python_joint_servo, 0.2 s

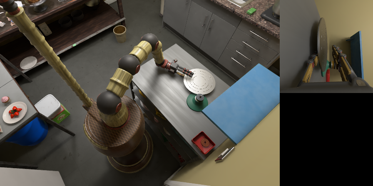R joints -11 71 16 72 93 -85 70, 697 -152 47, 18 -98 -10, 2 -10 100, 45. Torso joints 329. Base. Camera -89 -377 1146, 32 35 -88, 66 -75 -6
arm.servo_j([-0.190, 1.246, 0.278, 1.253, 1.615, -1.481, 1.214])
arm.gripper.move(0.045)
torso.move(0.329)
base.move(0.000, 0.000, 0.000)

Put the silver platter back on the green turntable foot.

arm.servo_j([-0.184, 1.245, 0.280, 1.254, 1.607, -1.479, 1.216])
